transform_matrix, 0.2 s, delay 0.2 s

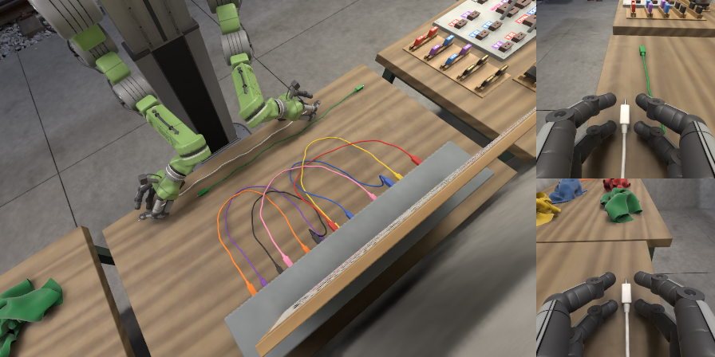R 424 -365 31, -1 -87 -50, -100 1 0, 20, tips 18 -18 146, 18 18 146, -18 17 146, -18 -18 146. L 431 274 32, 1 87 -50, 100 -1 0, 21, tips 18 18 147, 18 -19 146, -18 -18 147, -18 18 147. Base. Camera 875 -154 710, -40 19 -90, 59 80 -10
right matrix: -0.002 -1.000 -0.010 0.424 -0.500 0.009 -0.866 -0.365 0.866 0.003 -0.500 0.031; gripper: 0.020; thumb: 0.018 -0.018 0.146; index: 0.018 0.018 0.146; middle: -0.018 0.017 0.146; ring: -0.018 -0.018 0.146
left matrix: 0.006 1.000 0.006 0.431 0.499 -0.008 0.866 0.274 0.866 -0.002 -0.499 0.032; gripper: 0.021; thumb: 0.018 0.018 0.147; index: 0.018 -0.019 0.146; middle: -0.018 -0.018 0.147; ring: -0.018 0.018 0.147
base: 0.000 0.000 0.000

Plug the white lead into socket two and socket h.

right matrix: -0.001 -1.000 -0.008 0.424 -0.501 0.008 -0.866 -0.365 0.866 0.003 -0.501 0.029; index: 0.018 0.018 0.147; middle: -0.018 0.018 0.146; ring: -0.018 -0.017 0.146
left matrix: 0.005 1.000 0.007 0.430 0.502 -0.009 0.865 0.274 0.865 -0.001 -0.502 0.030; index: 0.018 -0.019 0.147
